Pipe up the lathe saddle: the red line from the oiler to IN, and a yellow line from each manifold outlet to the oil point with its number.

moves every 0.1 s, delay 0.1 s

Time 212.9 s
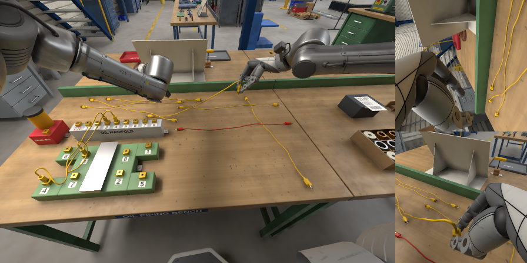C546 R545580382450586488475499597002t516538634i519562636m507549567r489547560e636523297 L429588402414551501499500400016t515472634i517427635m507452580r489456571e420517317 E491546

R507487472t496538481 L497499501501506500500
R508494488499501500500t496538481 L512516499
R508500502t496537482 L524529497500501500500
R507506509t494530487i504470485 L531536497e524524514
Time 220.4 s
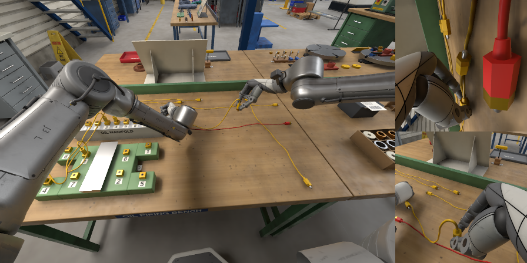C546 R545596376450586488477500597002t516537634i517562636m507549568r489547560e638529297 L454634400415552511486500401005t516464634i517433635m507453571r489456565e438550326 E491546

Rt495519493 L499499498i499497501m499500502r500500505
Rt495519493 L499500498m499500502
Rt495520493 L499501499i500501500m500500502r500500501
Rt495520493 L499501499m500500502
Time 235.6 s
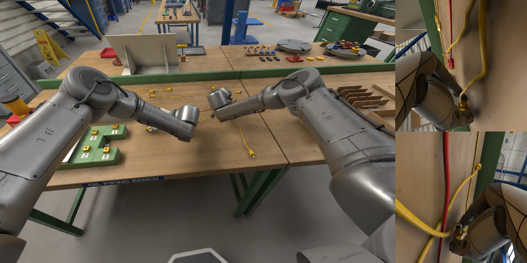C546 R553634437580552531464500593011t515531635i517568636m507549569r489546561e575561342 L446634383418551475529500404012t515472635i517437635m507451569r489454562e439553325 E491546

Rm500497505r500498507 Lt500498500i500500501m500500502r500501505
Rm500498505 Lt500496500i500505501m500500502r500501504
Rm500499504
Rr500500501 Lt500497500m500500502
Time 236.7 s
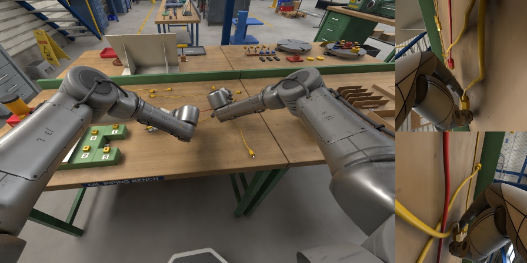C546 R553634437580552531464500593013t515530635i516572636m506547580r489544571e575561342 L446634383418551475529500404013t515470634i516428635m507453579r489457571e439553325 E491546

R499493498 L500493498
R500487499t500498500i500501500 L499487498t500502500i500498500
R500480499 L497478498501499499500
R499473498500501501500e501483501 L494468498501499498500e490476499
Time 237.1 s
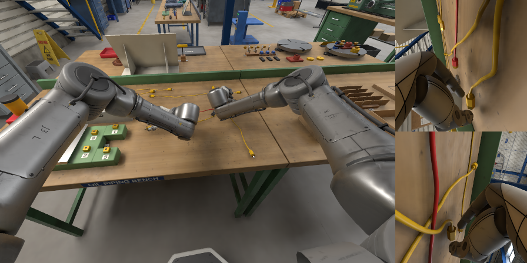C546 R553630437580552531464500593014t515529635i516572636m506547580r489544571e576559341 L446630382418551475529500404014t515471634i516428635m507453580r489457571e439551325 E491546

R499466499500502503500 L491459496501500496500t500501500e483468497
R499464499499503505500 L487452495501500495500e476464494
R500463498498503506500 L484449494502499494500e472461490
R501462497499504507500 L482449493502499494500e472463488
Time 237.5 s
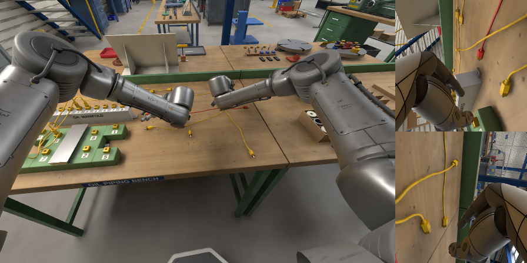C546 R553617437578557528467499594015t515528635i516573636m506547580r489544571e578550341 L442612381421557476529500404016t515472634i516427635m507453580r489457571e430537323 E491546

R502463493499504508500 L480451492502499493500e469466485
R503466485498504509500 L477457489502499492500e465470482
R506469475498505510500 L472468486503499490500e461476479
R509471465498507511500 L467476483504499489500
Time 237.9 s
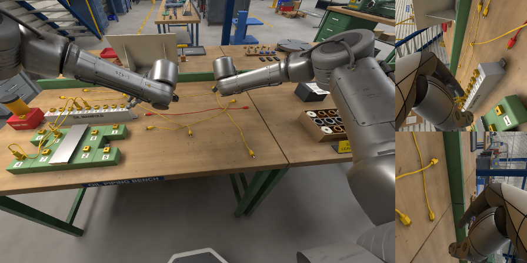C546 R554603433571567523472497596015t515528635i516573636m506547580r489544571e585539339 L434594378429567478530500405016t515472634i516427635m507453580r489457571e415520316 E491546

R511472458497508513500 L463479480504499488500
R512471455497508514500 L461480479504499487500
R512471454497508514500e535479477 L460480478504499486500
R513472454497508514500e532480476 L460480478504499486500
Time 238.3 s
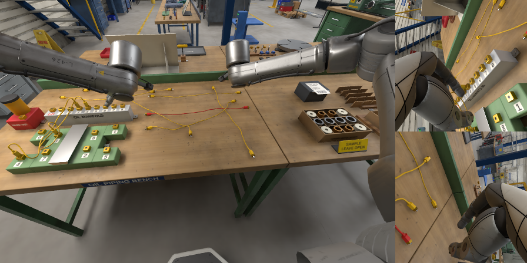C546 R558591415558580514483496598015t515528635i516573636m506547580r489544571e601529331 L418585370443580482531501405016t515472634i516427635m507453580r489457571e393513302 E491546

R512472454496508514500e531481474 L460481479504499486500
R513473454496508514500e530484472 L461481479504499487500
R513473456496508514500e528486471 L462482479504499487500
R511477462497507512500e524489474 L467484482503499489500
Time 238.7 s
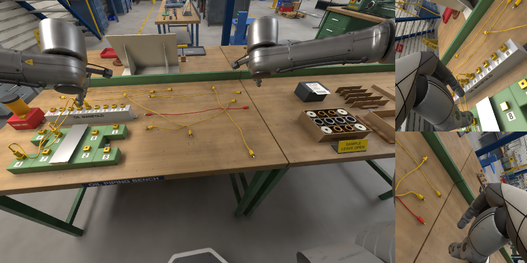C546 R563580395541591505494497600015t515528635i516573636m506547580r489544571e616521319 L402578361461591487532501405016t515472634i516427635m507453580r489457571e373511281 E491546

R508483472497505508500 L476488487502499492500
R506491484498503505500 L486493493501499495500
R503497494
hold
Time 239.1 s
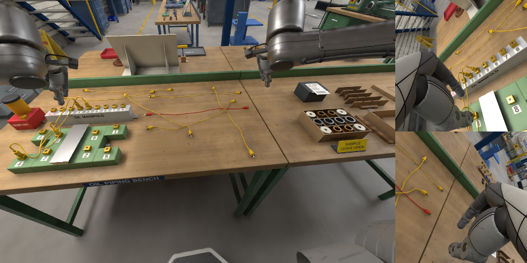C546 R566574385531595501501499600015t515528635i516573636m506547580r489544571e625517310 L394574357471595490533500406016t515472634i516427635m507453580r489457571e364512266 E491546

hold
hold
R500498498
hold
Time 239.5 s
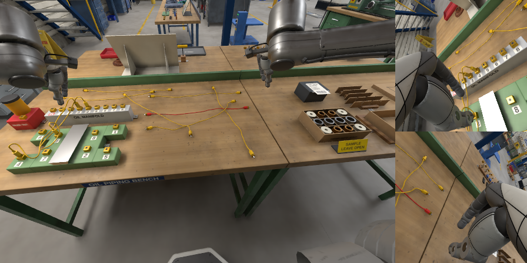C546 R566574385531595500501500600015t515528635i516573636m506547580r489544571e625517309 L394574357471595489533500406016t515472634i516427635m507453580r489457571e364512266 E491546

R501499499 L501499498
R501499499
hold
hold
B500502498
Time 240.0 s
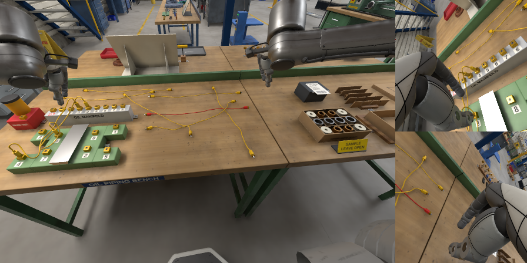C546 R566574385531595500501500600015t515528635i516573636m506547580r489544571e625517309 L394574357471595489533500406016t515472634i516427635m507453580r489457571e364512266 E491546

B502511490
B506523479
B510536468
B512546459
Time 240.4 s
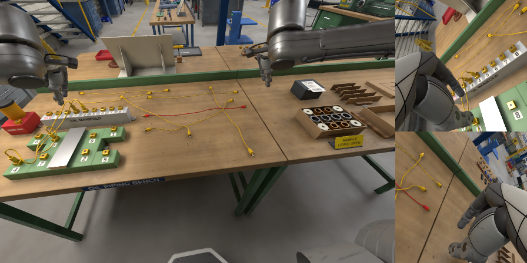C546 R566574385530595500501500600015t515528635i516573636m506547580r489544571e624517311 L393573357470595490533500406016t515472634i516427635m507453580r489457571e364512264 E491546

B514554452
R499498498 B516558448
B516560446
B516558448
